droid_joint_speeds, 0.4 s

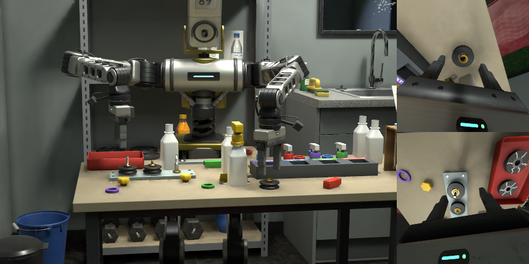R joints 107 53 -109 98 -80 84 -66, 460 -263 112, 0 0 -100, -94 -33 0, 74. L joints 99 18 -121 48 -64 75 81, 599 198 58, 0 1 -100, 83 -56 0, 80. Torso joints 343. Base. Camera 2453 14 464, -99 -1 -16, -1 100 0

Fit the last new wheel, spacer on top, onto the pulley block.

[0.00, 0.00, 0.00, 0.00, 0.00, 0.00, 0.00, 0.33, -0.07, -0.01, -0.01, -0.02, -0.02, -0.05, -0.01, 0.28, 0.000, 0.000, 0.000, 0.000]
